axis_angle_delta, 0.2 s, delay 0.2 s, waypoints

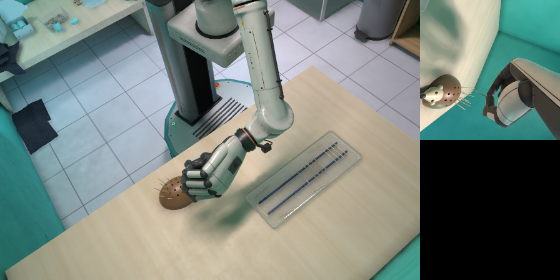R 413 -538 136, -77 -53 -34, 58 -82 -3, 0, tips 24 58 155, 27 73 156, 9 62 100, -14 58 89, -30 57 81. Base. Camera 821 -728 954, -44 34 -83, 73 68 -11

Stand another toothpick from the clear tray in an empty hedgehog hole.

position: -3.2 -2.9 -1.8; rotation: -0.28 0.85 0.44 11.7; gripper: 0.1; thumb: 0.1 0.4 -0.2; index: 0.1 -0.3 -0.2; middle: 0.0 0.0 0.0; ring: 0.0 0.0 0.0; little: 0.1 0.0 -0.1
base: 0.0 0.0 0.0
